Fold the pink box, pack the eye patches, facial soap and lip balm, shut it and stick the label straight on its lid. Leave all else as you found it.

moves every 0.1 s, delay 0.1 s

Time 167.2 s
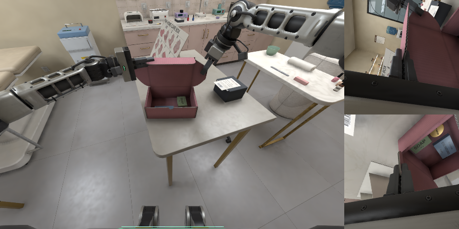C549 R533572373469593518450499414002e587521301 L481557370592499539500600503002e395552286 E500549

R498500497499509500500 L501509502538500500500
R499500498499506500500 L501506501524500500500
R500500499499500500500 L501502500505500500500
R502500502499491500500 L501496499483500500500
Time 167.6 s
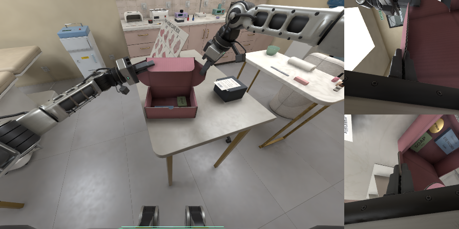C549 R533572372471593521441499419002e588520300 L481560371592483535499589545002e403567285 E500549

R503500505499484500500 L501492498465500499500e478465501
R503500506499481500500 L500490498457500499500
R502500507500481500500 L500490500456500499500
R501500507500481500500 L500490502456501499500
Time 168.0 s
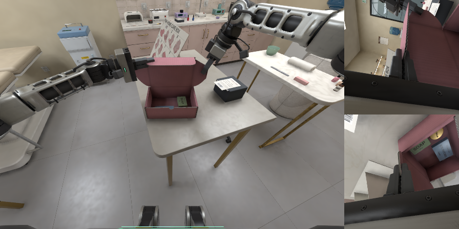C549 R534572374467594512462499408002e585522302 L482557370592502540500600494002e396554286 E500549

R501500506500482500500 L500491503459501499500
R500500504500489500500 L500495502475500500500
L500499500491500500500
hold
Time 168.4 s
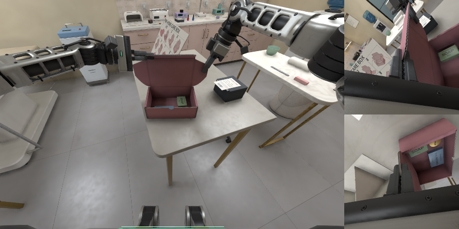C549 R535572376465593505481498402002e578524305 L481553371592519535501586449002e395536290 E500549

hold
L501501500500500500540
L501501500500500500540
L500500500500501500539
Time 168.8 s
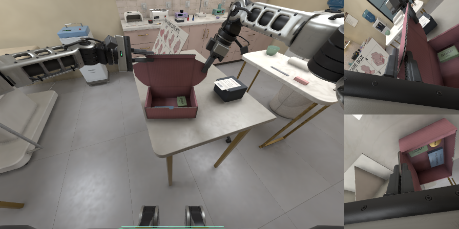C549 R534572376465593505481499402002e578524305 L482554371592520535501586448029e395536290 E500549

hold
hold
hold
L498499499
L484496494499500500500
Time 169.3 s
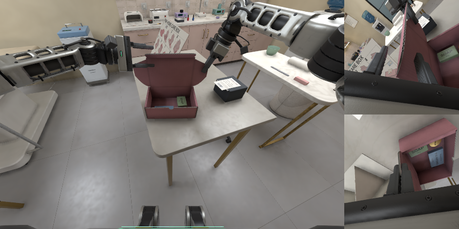C549 R534572376465593505481499402002e578524305 L481554371592520534501586449053e396536290 E500549

L470493490500501501500
L467495493512509509500
L473498497525518518500
L479501502532522522500
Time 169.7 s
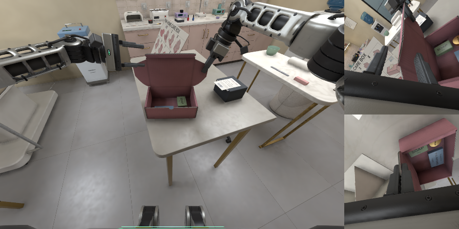C549 R535572376465593505481499402002e578524305 L471552368593523530493589455053e391535286 E500549

L484503503534523522500
L487504504534523523500
L488504505534523523500
L489505505533524524500e515484511
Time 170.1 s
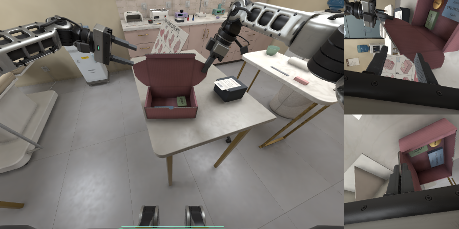C549 R534572376465593505481499402002e578524305 L463553369589543515455589510053e397531291 E500549

L489506505532526524500e516483511
L492506506530527525500
L494508507527528527500
L496510508524529529500
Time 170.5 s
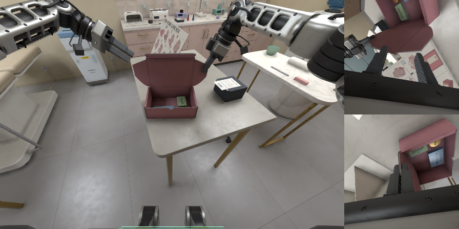C549 R534572376465593505481499402002e578524305 L459555372572568510444549566053e404525296 E500549

L498513508522528529500
L502519508516524525500
L505525507510519520500
L509529505502511511500
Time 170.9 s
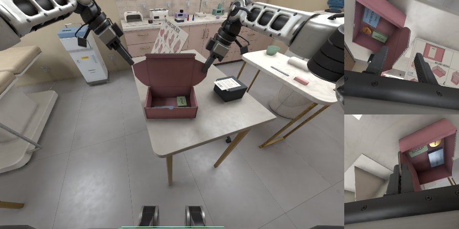C549 R534572376465593505481499402002e578524305 L458561375543590511467504594053e413520300 E500549

L510528503497504503500
L507518501497500500500
hold
L500500500
